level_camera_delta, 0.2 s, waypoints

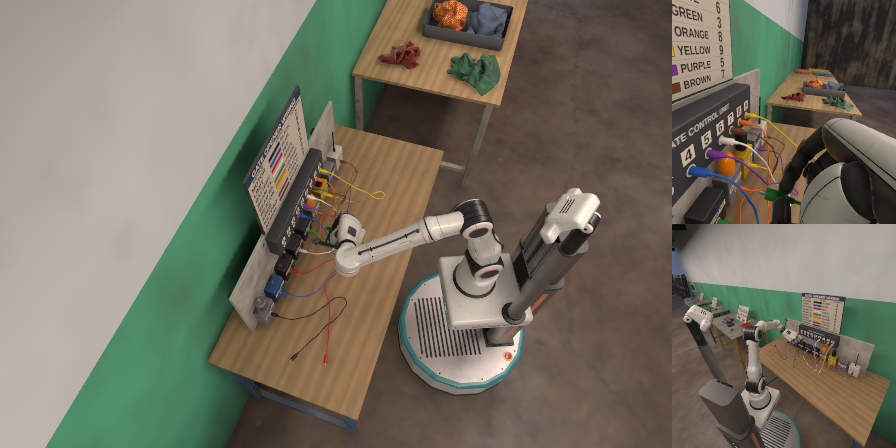R -96 1553 865, -41 84 36, 45 -16 88, 0, tips 26 52 155, 27 80 156, 9 64 89, -14 61 79, -31 60 72. Base. Camera 1819, -5 87 50, 100 5 0

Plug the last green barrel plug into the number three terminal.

R459507503512499488500t501515493i501487493m500500500r500501500l501500500 B500500500
